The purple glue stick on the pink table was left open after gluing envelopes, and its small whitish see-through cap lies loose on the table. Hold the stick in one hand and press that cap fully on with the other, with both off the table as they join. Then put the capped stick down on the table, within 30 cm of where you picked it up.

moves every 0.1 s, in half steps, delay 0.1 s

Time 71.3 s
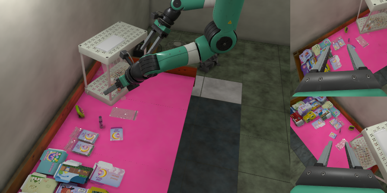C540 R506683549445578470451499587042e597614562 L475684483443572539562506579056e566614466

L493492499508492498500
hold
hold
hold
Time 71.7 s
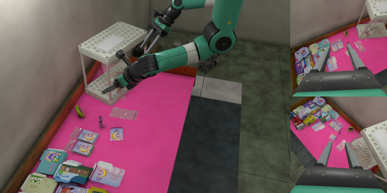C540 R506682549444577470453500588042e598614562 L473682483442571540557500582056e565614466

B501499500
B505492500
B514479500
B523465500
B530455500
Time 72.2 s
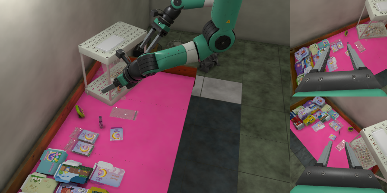C540 R505682551444577470453500588042e597614566 L473682485442571540557500582056e564614469

B533450500
B533451500
B530456500
B523466501
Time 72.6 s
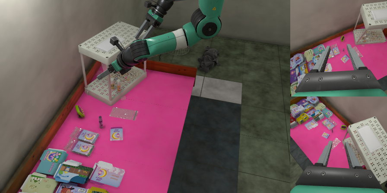C540 R498682573444577470453500588042e589614587 L465682508442571540557500582056e556614490

B513479501
hold
hold
hold
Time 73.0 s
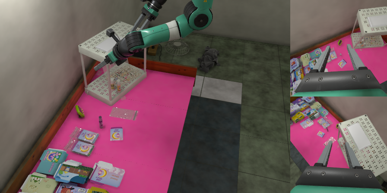C540 R494682585444577470452500588042e585614598 L461682519442571540557500582056e553614502

hold
hold
hold
hold
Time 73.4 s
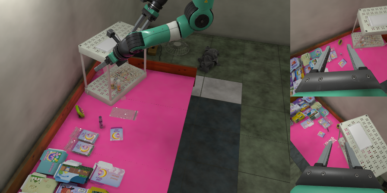C540 R494682584444577470452500588042e586614597 L462682518442571540557500582056e553614501

R500504500 L500504500
R500510500e500510500 L500510500e500510500
R500518500e500520500 L500518500e500520500
R500528500e500532500 L500528500e502532499
R500538500e500540500 L500538500e500540500
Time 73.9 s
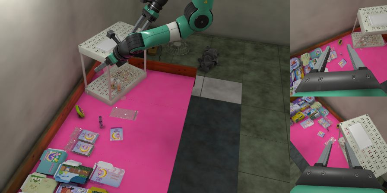C540 R494683584444577470452500588042e586615598 L461683518442571540557500582056e553615501

R500548500e500548500 L500548500e500548500
R500556500e500554500 L500556500e498554501
R500564500e498556501 L500564500e497556499
R500566500e496556500 L500566500e496556500
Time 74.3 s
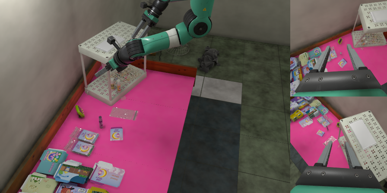C540 R494690584444577470452500588042e586622598 L461690518442571540557500582056e553622501

R500564500e496556500 L500564500e496554500
R500558500e498554501 L500558500e498554501
R500556500e500554500 L500556500e500554500
R500554500e500554500 L500556500e500554500
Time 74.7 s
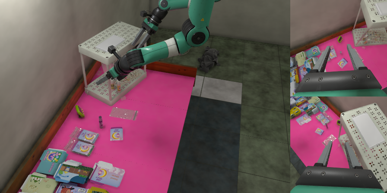C540 R494701584444577469452500588042e585631598 L461701518442571540557500582056e552631501

R500552500e500554500 L500554500e500554500
R500554500e500554500 L500554500e500554500
R500552500e500554500 L500552500e503554501
R500556500e500554500 L502556499e500554500
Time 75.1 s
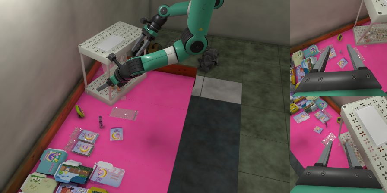C540 R494710584444577470452500588042e585640598 L461710518442571540557500582056e552640501

R500554500e500554500 L502554499e500554500
R500554500e500554500 L500554500e500554500
R500552500e500554500 L500552500e500554500
R500552500e500554500 L500552500e500554500
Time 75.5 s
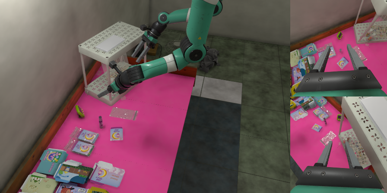C540 R494719584444577470452500588042e585649598 L462719518442571540557500582056e552649501

R500552500e500554500 L500552500e502554499
R500556500e500554500 L500556500e500554500
R500554500e500554500 L500556500e500554500
R500554500e500554500 L500554500e500554500
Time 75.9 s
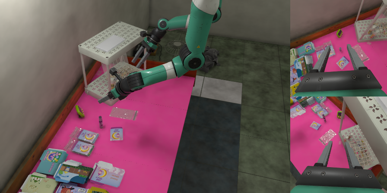C540 R494727584444577470452500588042e585658598 L462727518442571540557500582056e552658501

R500552500e500554500 L500550500e502554499
R500554500e500554500 L500554500e500554500
R500554500e500554500 L500552500e500554500
R500554500e500554500 L500554500e500554500
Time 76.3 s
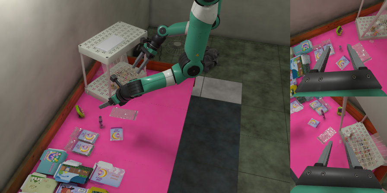C540 R494736584444577470452500588042e585666598 L462736518442571540557500582056e552666501

R500554500e500554500 L500554500e500554500
R500554500e500554500 L500556500e500554500
R500554500e500554500 L500554500e500554500
R500552500e500554500 L500552500e500554500
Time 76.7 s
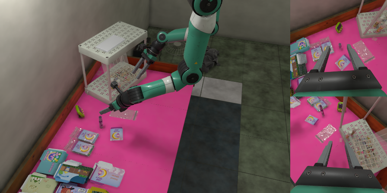C540 R494745584444577470452500588042e585675598 L462745518442571540557500582056e552675501

R500552500e500554500 L500552500e500554500
R500552500e500554500 L500554500e500554500
R501554502e500554500 L500554500e500554500
R500554500e500554500 L500554500e500554500
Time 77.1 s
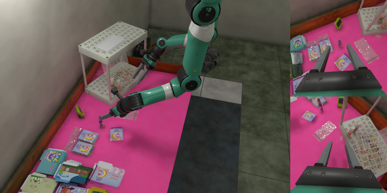C540 R494754584444577470452500588042e585684598 L462754518442571540557500582056e552684501

R500554500e500554500 L500554500e500554500
R500552500e500554500 L500550500e503554501
R500544500e504554500 L500544500e504554500
R500536500e504548500 L500536500e507548501
